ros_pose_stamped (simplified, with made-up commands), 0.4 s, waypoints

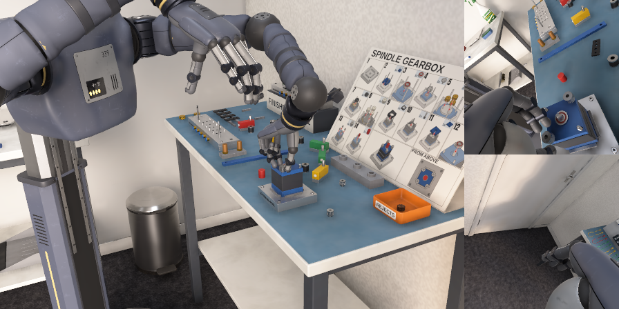R 559 -183 383, 0 0 -100, 100 0 0, 96, tips 15 -12 123, 21 106 124, 4 106 125, -13 107 122, -28 104 102. L 504 161 108, 0 0 -100, 90 -43 0, 23, tips 15 -28 125, 24 -66 126, 6 -66 125, -10 -40 63, -22 -40 57. Base. Camera 939 -807 575, -47 80 -38, 87 49 -5
right_pose: {position: {x: 0.5595, y: -0.1833, z: 0.3834}, orientation: {x: -0.707, y: -0.707, z: 0.000, w: 0.001}}
right_gripper: {position: 0.0960}
right_thumb: {thumb_x: 0.0149, thumb_y: -0.0120, thumb_z: 0.1231}
right_index: {index_x: 0.0211, index_y: 0.1056, index_z: 0.1242}
right_middle: {middle_x: 0.0039, middle_y: 0.1063, middle_z: 0.1253}
right_ring: {ring_x: -0.0125, ring_y: 0.1067, ring_z: 0.1216}
right_little: {little_x: -0.0281, little_y: 0.1044, little_z: 0.1022}
left_pose: {position: {x: 0.5037, y: 0.1615, z: 0.1082}, orientation: {x: -0.845, y: -0.535, z: 0.000, w: 0.002}}
left_gripper: {position: 0.0232}
left_thumb: {thumb_x: 0.0145, thumb_y: -0.0276, thumb_z: 0.1245}
left_index: {index_x: 0.0235, index_y: -0.0658, index_z: 0.1257}
left_middle: {middle_x: 0.0062, middle_y: -0.0659, middle_z: 0.1254}
left_ring: {ring_x: -0.0098, ring_y: -0.0398, ring_z: 0.0633}
left_little: {little_x: -0.0219, little_y: -0.0400, little_z: 0.0573}
base: {forward: 0.0000, left: 0.0000, turn_left: 0.000}

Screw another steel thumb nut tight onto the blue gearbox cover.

right_pose: {position: {x: 0.5595, y: -0.1830, z: 0.3834}, orientation: {x: -0.707, y: -0.707, z: 0.000, w: 0.000}}
left_pose: {position: {x: 0.5090, y: 0.1610, z: 0.1242}, orientation: {x: -0.818, y: -0.575, z: 0.000, w: 0.002}}
left_gripper: {position: 0.0234}
left_index: {index_x: 0.0235, index_y: -0.0661, index_z: 0.1257}
left_middle: {middle_x: 0.0062, middle_y: -0.0658, middle_z: 0.1255}
left_ring: {ring_x: -0.0098, ring_y: -0.0396, ring_z: 0.0657}
left_little: {little_x: -0.0214, little_y: -0.0395, little_z: 0.0590}
base: {forward: 0.0000, left: -0.0002, turn_left: 0.000}
